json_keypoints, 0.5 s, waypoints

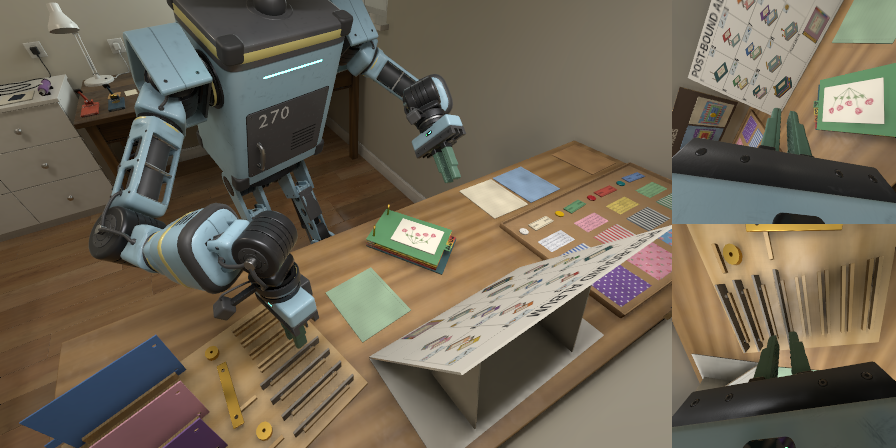R 547 -336 82, 16 -3 -99, -99 -3 -16, 16. L 531 127 183, 76 -36 -54, -62 -13 -78, 10. Base. Camera 803 -449 600, -55 47 -69, 67 74 -3
{"right": {"points": [527.0, -332.9, 200.0, 564.3, -335.7, 84.6, 529.2, -336.6, 78.7]}, "left": {"points": [440.2, 170.2, 248.3, 521.8, 124.5, 171.6, 540.6, 128.5, 195.2]}, "base": [0.0, 0.0, 0.000]}

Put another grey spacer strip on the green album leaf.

{"right": {"points": [551.1, -352.6, 187.8, 569.4, -358.8, 68.0, 533.9, -358.9, 67.9]}, "left": {"points": [440.2, 170.3, 248.3, 521.7, 124.5, 171.5, 540.5, 128.5, 195.2]}}
